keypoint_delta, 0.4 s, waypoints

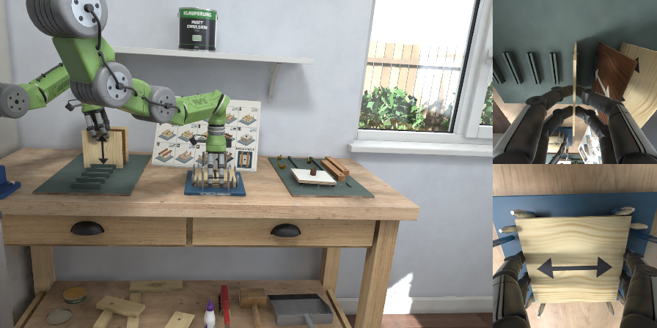R -85 410 1295, 1 100 1, -10 0 100, 126, tips 18 -77 144, 18 77 144, -18 77 144, -18 -77 144. L -507 308 1380, 26 97 3, -9 0 100, 0, tips 18 5 146, 18 -7 146, -18 -7 146, -18 5 146. Base. Camera 1323, 2 27 96, 100 -6 0

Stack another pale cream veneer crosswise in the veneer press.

R500502499500499501500500501t500497499i500502500m500502500r500497500 L524460494503500498503499498t500470479i500543465m500543466r500459466 B500500500
